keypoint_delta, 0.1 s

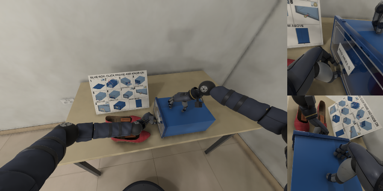R 211 538 420, 3 100 -1, -90 3 44, 60, tips 15 10 124, 21 84 125, 4 85 126, -13 85 122, -27 87 109. L 85 666 409, 69 72 10, 15 0 -99, 5, tips 15 -33 124, 16 -60 125, 7 -44 68, -10 -41 60, -21 -40 54. Base. Head 0 45. Camera 696, 0 71 71, 100 0 0

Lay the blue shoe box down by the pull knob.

R500500500504500498496500502t500500500i500500500m500499499r500500500 L491495499495504505496504496t501494498i501505498m500500500r500500500l501500500 B500500500
